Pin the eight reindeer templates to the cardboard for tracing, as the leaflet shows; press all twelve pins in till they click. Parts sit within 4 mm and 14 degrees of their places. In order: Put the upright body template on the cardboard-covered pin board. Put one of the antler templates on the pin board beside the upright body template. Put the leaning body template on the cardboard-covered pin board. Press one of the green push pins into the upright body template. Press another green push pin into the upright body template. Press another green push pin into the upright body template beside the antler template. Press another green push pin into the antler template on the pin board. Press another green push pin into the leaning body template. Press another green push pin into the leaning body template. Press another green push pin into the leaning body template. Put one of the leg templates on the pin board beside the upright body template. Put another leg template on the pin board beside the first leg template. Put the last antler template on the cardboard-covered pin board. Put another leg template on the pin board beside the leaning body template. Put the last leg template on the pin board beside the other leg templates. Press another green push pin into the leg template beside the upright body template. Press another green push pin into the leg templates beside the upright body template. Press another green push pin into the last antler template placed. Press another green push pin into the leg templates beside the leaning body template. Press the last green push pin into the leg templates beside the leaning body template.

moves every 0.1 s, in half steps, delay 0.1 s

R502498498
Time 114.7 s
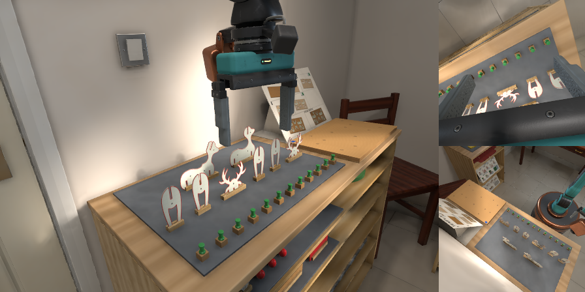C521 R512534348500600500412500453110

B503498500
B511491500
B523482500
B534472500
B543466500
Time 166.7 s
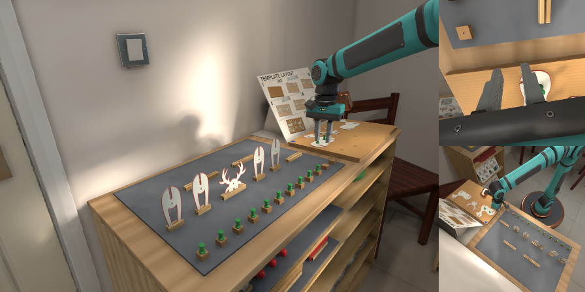C521 R582580452500600501425500566026

R438496363
R438498363
R440508371
R447522385
R461540418
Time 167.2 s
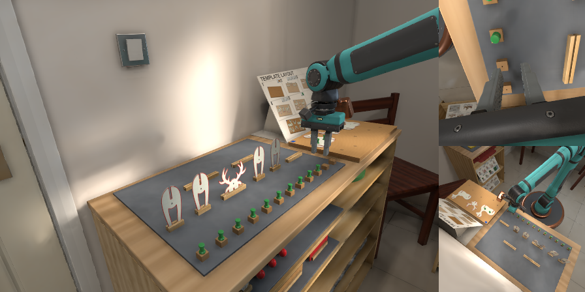C521 R570581426501600501425500566026

R477550453
R491542480
hold
hold
hold
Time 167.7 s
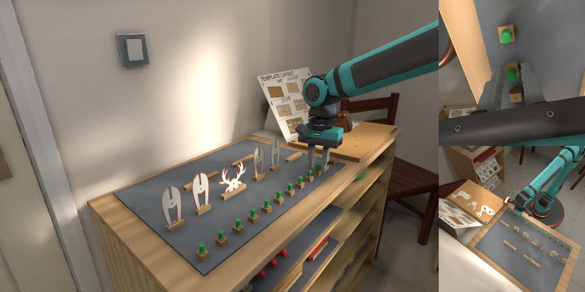C521 R567588420500600500425500566026

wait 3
R502498500
hold
hold
R502498500500500500474
hold
hold
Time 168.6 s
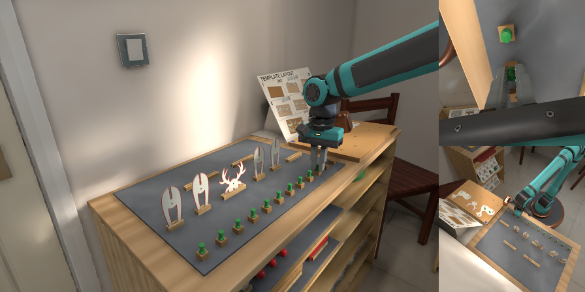C521 R567588420500600500425500566011

hold
R500488498
R500470498
R500448500
R502432504
R510436527
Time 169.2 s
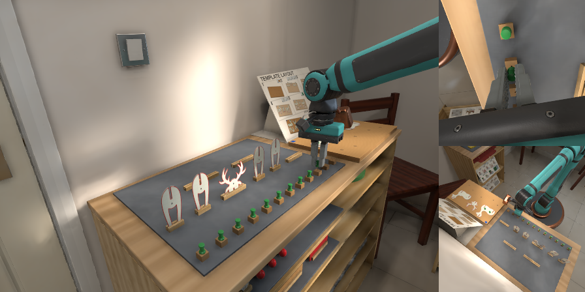C521 R567582421500600500425500566011

R520452565
R530476600
R535492624
R538500632
R540502634
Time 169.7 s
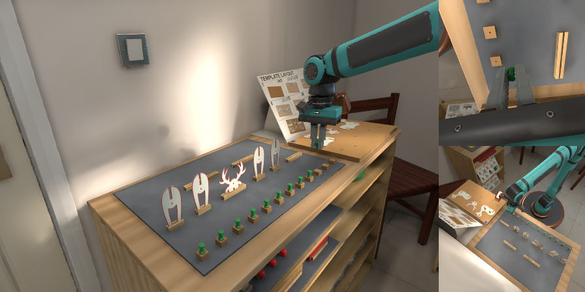C521 R572576439500600499425500566011

R540504634
R540504634
R538504634
R538504634
R538502634
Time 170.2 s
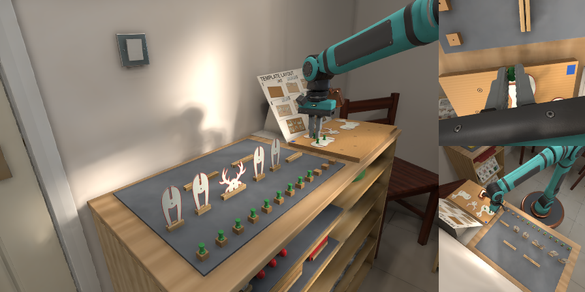C521 R580577467500600500425500566011

R538502634
R538502632
R538504632
R533514612
R523530579
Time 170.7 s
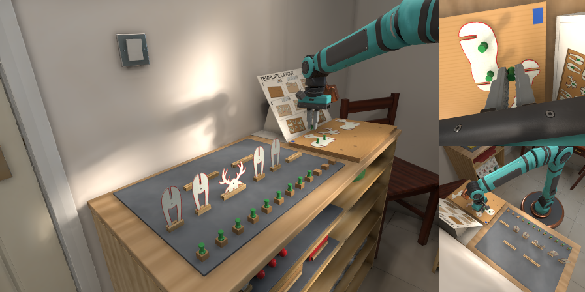C521 R587578494500600500425500566011

R510536539
R503526514
R500510502
hold
hold
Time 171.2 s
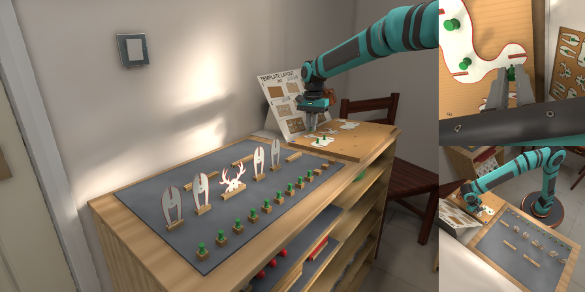C521 R589583499500600500425500566011

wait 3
R498496496
hold
hold
R500500498
R500502498
R502506498
R500508498
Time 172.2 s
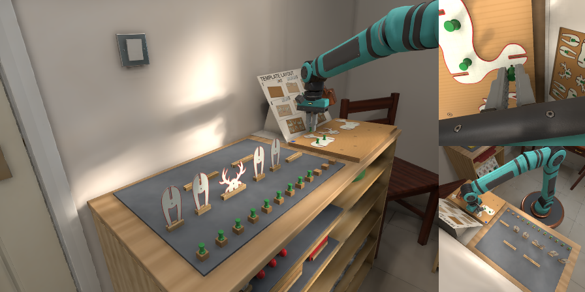C521 R589583499500600500425500566011

R500512498
R500512498
R500514498
R500514498
R500516498
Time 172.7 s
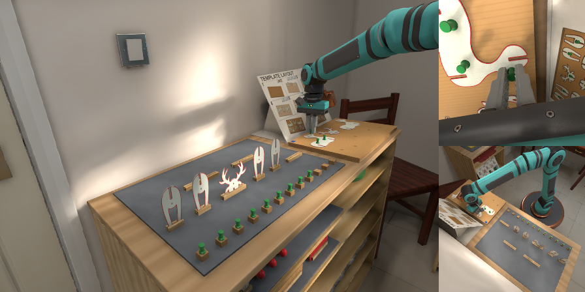C521 R589586499500600500425500566011

R500516498
hold
R500508498
R500500498
R500496498
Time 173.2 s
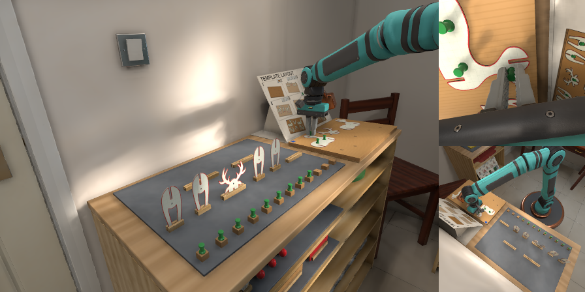C521 R589588499500600500425500566011

hold
hold
R500496498500500500515
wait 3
R500490496
R498466494
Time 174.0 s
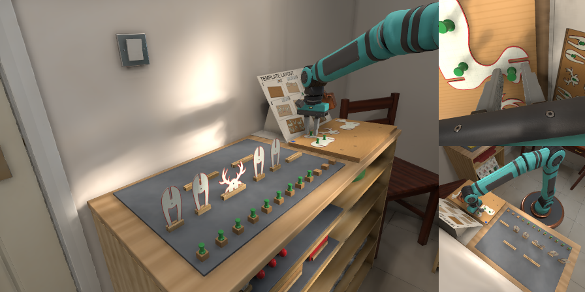C521 R589587499500600500425500566026

R493448480
R479448443
R466464404
R457482374
R452490365
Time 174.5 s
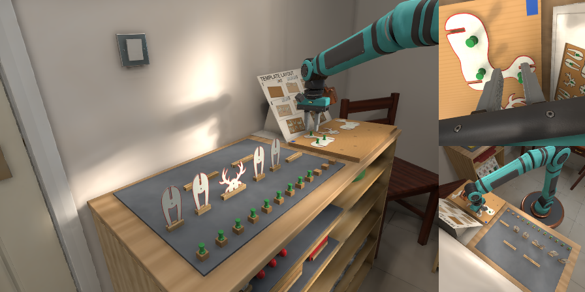C521 R585580487500600500425500566026

R452496363
R450498361
R450498361
R450496361
R450496363
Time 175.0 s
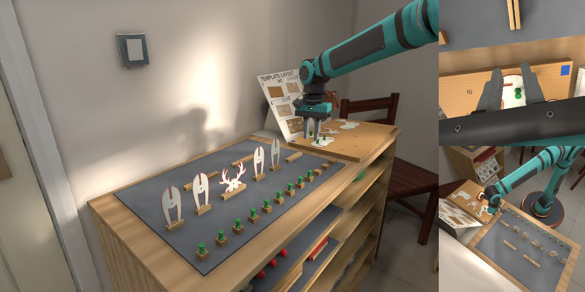C521 R575580459500600500425500566026

R452496363
R452496363
R452496361
R452496361
R452500365
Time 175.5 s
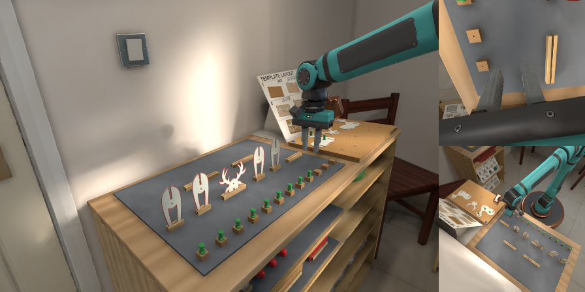C521 R565579432500600501425500566026

R455512374
R462526392
R476544427
R488548459
R495538486
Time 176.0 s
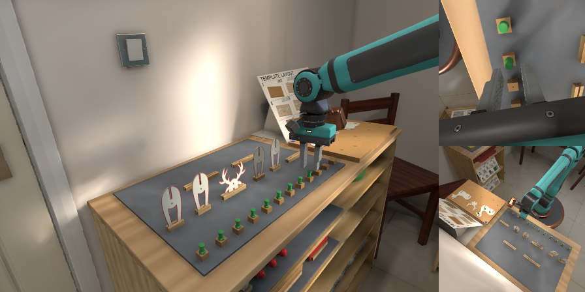C521 R558584413500600501425500566026

hold
R500504498
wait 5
R502498500
hold
hold
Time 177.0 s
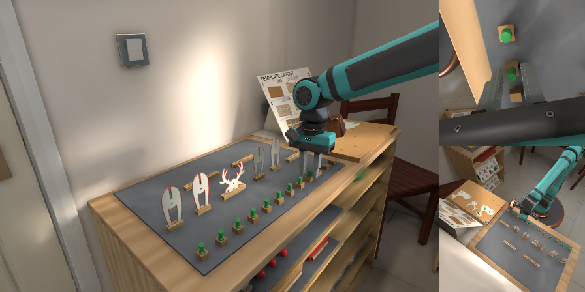C521 R558588412500600500425500566026

hold
R502498500500500500474
hold
hold
hold
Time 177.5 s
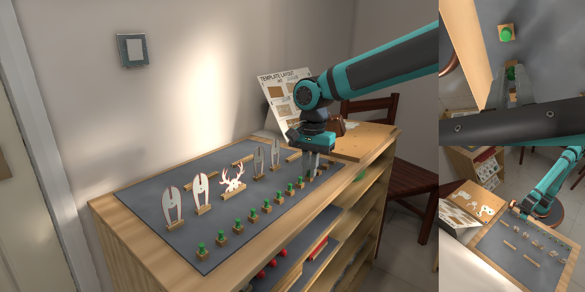C521 R558588412500600500425500566011

hold
R500484498
R500464498
R502442502
R507428510
R524438537
R544458572
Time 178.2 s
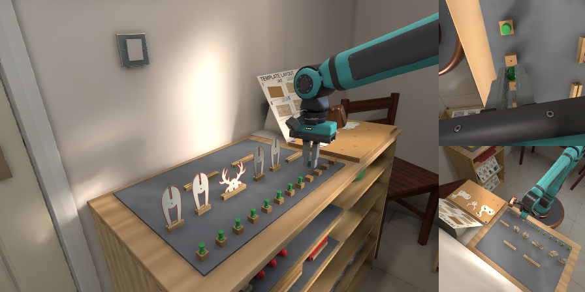C521 R558579413500600500425500566011

R562482603
R571494620
R575500624
R577502624
R577502624
